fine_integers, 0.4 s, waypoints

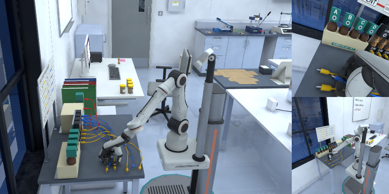R 541 245 0, 8 23 -97, 95 -30 1, 4, tips 24 48 155, 25 86 156, 9 61 105, -14 57 93, -31 56 85. Base. Camera 559 1735 1109, -14 -91 -40, -99 13 4
54058,24500,0,-24119,-17647,-3024,427,2420,4797,15472,2529,8567,15610,899,6140,10514,-1379,5694,9345,-3055,5556,8470,0,0,0

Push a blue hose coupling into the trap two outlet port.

53889,24524,-396,-24106,-17641,-2943,0,2430,5398,15470,2529,8667,15710,887,6151,10536,-1383,5711,9350,-2966,5545,8453,61,0,4
